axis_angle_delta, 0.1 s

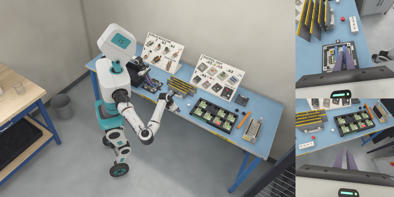R 462 -298 205, 56 10 -82, 18 -98 0, 15. L 416 171 49, 36 -45 -82, -79 -62 0, 11. Base. Camera -142 -1222 1505, 24 63 -74, 95 -32 4

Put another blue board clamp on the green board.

left position: 0.0 -0.1 -0.2; rotation: 0.21 0.98 0.02 0.2; gripper: 2.6
base: 0.0 0.0 0.0
